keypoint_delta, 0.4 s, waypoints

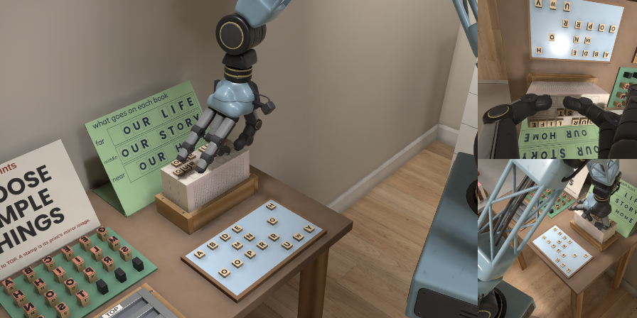R -28 667 1031, -9 99 -8, -70 -12 -71, 18, tips 0 -21 158, 30 124 157, 0 20 160, -30 124 157. Camera 1608, -1 56 83, 100 2 0

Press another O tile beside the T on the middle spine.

R554538444509500507503501500t500501499i500500500m500500500r500500500
